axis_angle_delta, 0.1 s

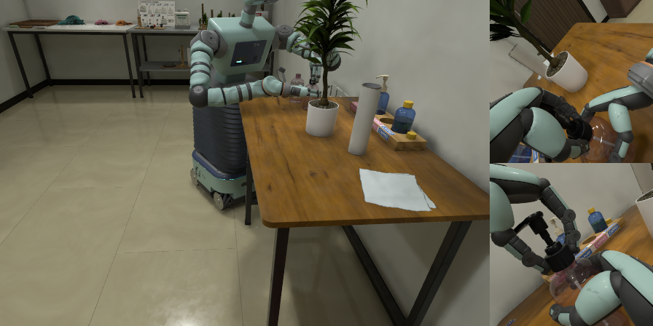R 585 48 802, 2 98 -21, 100 -1 2, 34, tips 15 17 103, 17 64 104, 5 63 105. L 588 27 856, 0 0 -100, -86 52 0, 22, tips 11 -22 104, 21 -56 105, 6 -56 104. Base. Camera 1457 -945 1180, -70 51 -49, 58 82 2

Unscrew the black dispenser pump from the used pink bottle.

right position: 0.1 0.0 -0.7; rotation: 0.00 0.96 -0.29 0.7; gripper: 2.0; thumb: 0.3 4.2 -1.9; index: 0.0 -2.9 -0.8; middle: 0.0 -1.6 -0.6
left position: 0.1 -0.1 0.0; rotation: 0.00 0.00 1.00 24.5; gripper: 0.7; thumb: 0.4 -1.5 -0.4; index: -0.1 0.7 -0.2; middle: 0.0 0.4 -0.1
base: 0.0 0.0 0.0
